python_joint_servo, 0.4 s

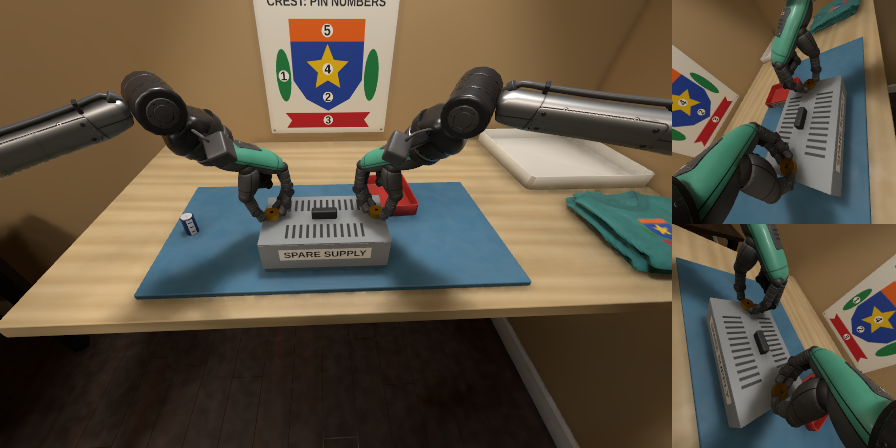R joints 112 50 -99 107 86 -55 21, 532 -95 100, 0 -2 -100, 77 64 -1, 18, tips 16 30 124, 24 62 125, 6 64 125, -10 41 57, -21 41 52. L joints 95 49 -79 104 86 -62 6, 532 85 101, 0 -1 -100, -66 75 0, 18, tips 13 -30 124, 24 -64 126, 6 -63 125, -10 -41 58, -22 -41 53. Torso joints 234. Base. Head -3 33. Camera 149 -5 394, 76 -4 -65, -5 -100 1
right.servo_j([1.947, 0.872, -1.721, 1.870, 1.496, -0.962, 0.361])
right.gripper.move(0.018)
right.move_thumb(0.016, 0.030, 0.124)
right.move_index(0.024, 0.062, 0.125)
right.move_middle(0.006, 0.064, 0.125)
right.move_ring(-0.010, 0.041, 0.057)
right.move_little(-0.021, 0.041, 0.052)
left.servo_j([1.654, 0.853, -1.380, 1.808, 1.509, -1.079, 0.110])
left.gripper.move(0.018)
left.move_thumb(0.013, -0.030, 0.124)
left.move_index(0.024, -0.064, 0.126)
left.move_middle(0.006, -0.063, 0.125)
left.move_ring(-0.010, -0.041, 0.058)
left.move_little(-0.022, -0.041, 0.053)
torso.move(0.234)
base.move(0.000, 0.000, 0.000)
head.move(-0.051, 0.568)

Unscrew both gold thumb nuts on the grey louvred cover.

right.servo_j([1.817, 0.768, -1.588, 1.528, 2.071, -1.157, -0.785])
right.gripper.move(0.003)
right.move_thumb(0.016, 0.046, 0.119)
right.move_index(0.023, 0.056, 0.123)
right.move_middle(0.005, 0.057, 0.122)
right.move_ring(-0.011, 0.042, 0.057)
left.servo_j([1.728, 0.759, -1.464, 1.947, 1.055, -1.385, 1.139])
left.gripper.move(0.003)
left.move_thumb(0.018, -0.044, 0.120)
left.move_index(0.022, -0.054, 0.123)
left.move_middle(0.006, -0.057, 0.122)
left.move_ring(-0.010, -0.041, 0.057)
left.move_little(-0.022, -0.042, 0.051)
